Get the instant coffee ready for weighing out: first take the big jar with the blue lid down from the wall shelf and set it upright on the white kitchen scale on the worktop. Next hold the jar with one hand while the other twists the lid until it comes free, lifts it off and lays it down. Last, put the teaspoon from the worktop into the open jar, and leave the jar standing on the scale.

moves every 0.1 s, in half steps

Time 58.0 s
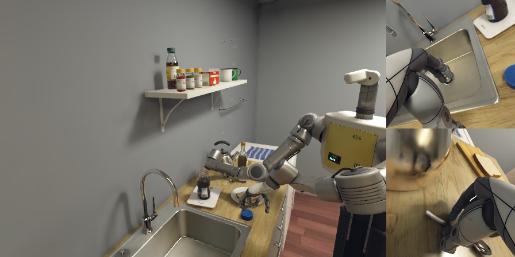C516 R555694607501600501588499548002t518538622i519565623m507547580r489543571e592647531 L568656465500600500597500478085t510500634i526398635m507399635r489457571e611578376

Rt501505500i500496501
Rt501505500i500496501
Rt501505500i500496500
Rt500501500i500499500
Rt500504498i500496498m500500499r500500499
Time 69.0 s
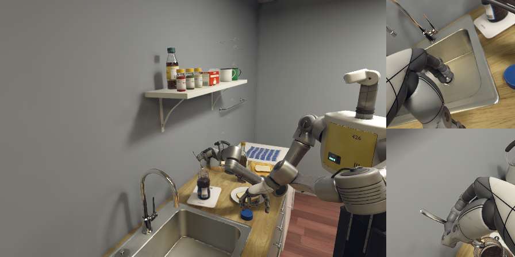C516 R504626542409541506506500600000t519545623i520560623m507547573r489545565e613662525 L568656465500600500597500477085t510500634i526398635m507399635r489457571e611578376

Rt499505498
Rt499505498
Rt499505498
Rt499505497
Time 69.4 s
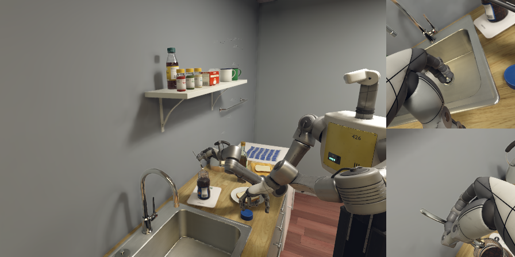C516 R504626543409541506506500600000t519545623i520560623m507547573r489545565e613662525 L568656465500600500597500477085t510500634i526398635m507399635r489457571e611578376

Rt499505497
R502508499t499505498e501502510
R502530499t499505498e509510529
R506546500t499505498e516514543
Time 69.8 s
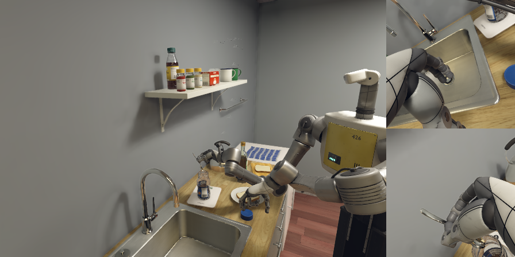C516 R504630543409541506507500600000t519545622i520560623m507547573r489545565e614663528 L568656465500600500597500478085t510500634i526398635m507399635r489457571e611579376

R513552500t499505498e521516548
R518548503t499505498e524512549
R520544504t499505498e522510550
R520540504t499505498e521510540
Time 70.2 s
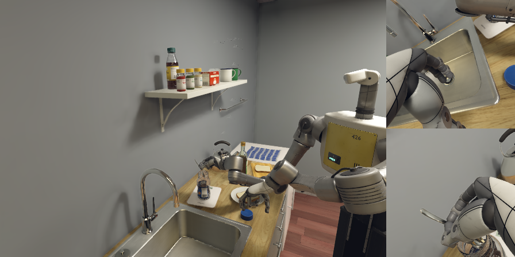C516 R507641543409541506507500600000t519545623i520560623m507547573r489545565e620666538 L568656465500600500597500478085t510500634i526398635m507399635r489457571e611578376

R521532506t499505498e522510523
R516520505t499505498
R509506501t499505498
Rt499505497
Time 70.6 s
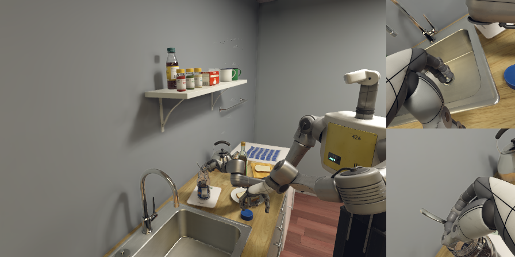C516 R509645544409541506507500600000t519545623i520560623m507547573r489545565e624668542 L568656465500600500597500477085t510500634i526398635m507399635r489457571e611578376

Rt499505497
Rt499505498
Rt500503499i500498500
R504496499t500500501i500500501
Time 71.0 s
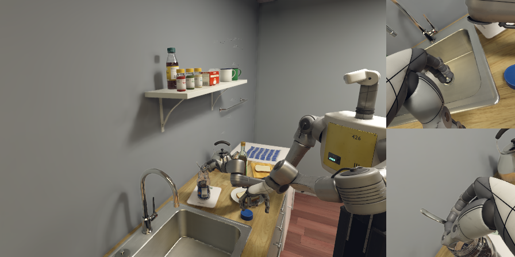C516 R509645544409541506507500600000t519545623i520560624m507547573r489545565e624668542 L568656465500600500597500477085t510500634i526398635m507399635r489457571e611579376

Rt500499500i500501500
hold
R502496499t500498499i500502499
hold
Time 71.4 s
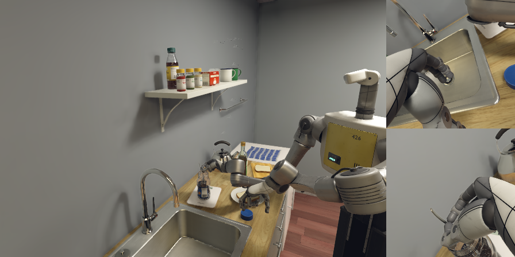C516 R509644544409541506507500600000t518543622i520561623m507547573r489545565e624668541 L568656465500600500597500477085t510500634i526398635m507399635r489457571e611579376

Rt499494500i499505500m500500501r500500501
Rt499490500i499508500m500500504r500499504
Rt498488500i498511500m500500505r500499505
Rt498488500i498512500m500500505r500499505
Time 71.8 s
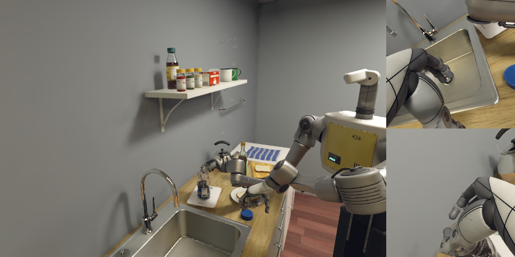C516 R509644544409541506507500600010t517533622i518571623m507547578r489544569e624668541 L568656465500600500597500478085t510500634i526398635m507399635r489457571e611579376

Rt498488500i498512500
Rt498488500i498511501
Rt498488503i499511505
Rt497486506i500508507m499500501
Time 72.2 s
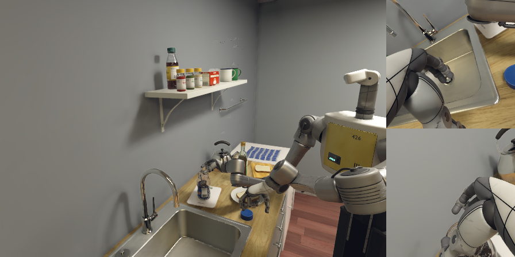C516 R509644544409541506507500600031t514519624i516585627m507547579r489544571e624668541 L568656465500600500597500478085t510500634i526398635m507399635r489457571e611579376

Ri500508507
Rt499494504i500503503
Rt500499501i500501500
hold
